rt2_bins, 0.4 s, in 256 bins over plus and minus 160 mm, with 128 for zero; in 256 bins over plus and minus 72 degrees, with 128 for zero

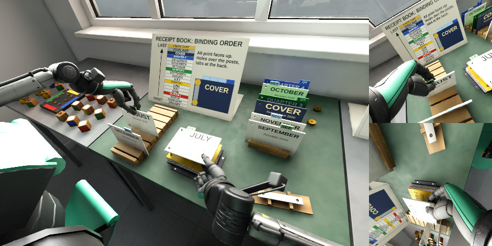R 371 210 826, 57 81 -11, 2 -14 -99, 0, tips 15 39 124, 24 53 125, 7 53 125, -10 43 56, -22 41 51. L 375 494 887, 4 -25 -97, -99 -15 0, 0, tips 15 -40 124, 23 -53 125, 6 -53 125, -10 -41 59, -21 -40 54. Base. Head 38 36. Camera 152 54 1240, 52 50 -70, 60 -79 -12

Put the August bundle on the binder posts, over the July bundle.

0 129 129 125 114 132 128 254 127 120 132 129 132 130 128 131 130 128 128 128 128 128 128 130 125 195 128 129 128 255 128 128 128 128 128 128 128 128 128 128 128 127 128 127 126 128 128 128 128 128
